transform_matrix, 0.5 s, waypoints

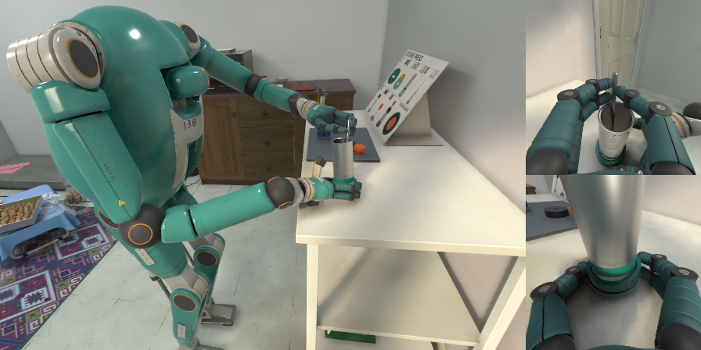R 544 11 795, 68 67 -29, 72 -69 11, 66, tips 0 -42 145, 12 41 146, -12 41 145. L 541 19 956, 55 -84 -6, -84 -55 0, 3, tips 0 11 145, 12 -9 146, -12 -9 146. Base. Camera 459 -687 1205, -18 86 -47, 98 16 -7
right matrix: 0.120 0.720 0.684 0.544 0.283 -0.685 0.671 0.011 0.952 0.113 -0.286 0.795; gripper: 0.066; thumb: 0.000 -0.042 0.145; index: 0.012 0.041 0.146; middle: -0.012 0.041 0.145
left matrix: 0.029 -0.837 0.546 0.541 -0.050 -0.547 -0.836 0.019 0.998 -0.003 -0.058 0.956; gripper: 0.003; thumb: 0.000 0.011 0.145; index: 0.012 -0.009 0.146; middle: -0.012 -0.009 0.146
base: 0.000 0.000 0.000

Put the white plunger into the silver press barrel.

right matrix: 0.118 0.720 0.684 0.544 0.284 -0.685 0.671 0.011 0.952 0.115 -0.285 0.796; gripper: 0.064; middle: -0.012 0.041 0.146
left matrix: 0.033 -0.837 0.546 0.541 -0.054 -0.547 -0.835 0.019 0.998 -0.001 -0.063 0.952; gripper: 0.012; thumb: 0.000 0.015 0.145; index: 0.012 -0.013 0.146; middle: -0.012 -0.013 0.147
